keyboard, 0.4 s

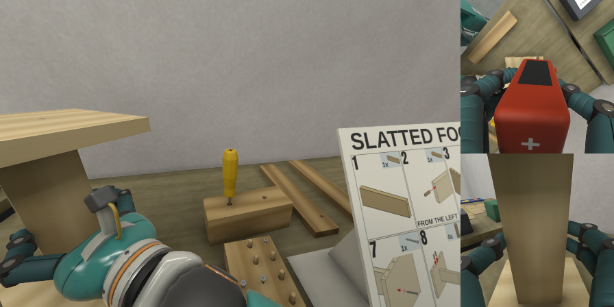R -227 169 181, -88 -1 48, 48 0 88, 63, tips 0 -42 145, 12 38 146, -12 38 146. L -372 -147 85, 0 100 -2, -84 1 54, 35, tips 0 24 143, 12 -27 146, -12 -28 146. Base. Head 0 22. Camera 1067, 0 38 93, 100 0 0

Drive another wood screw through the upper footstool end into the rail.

R> a1 r3 x15 L> a11 f5 s8 x15
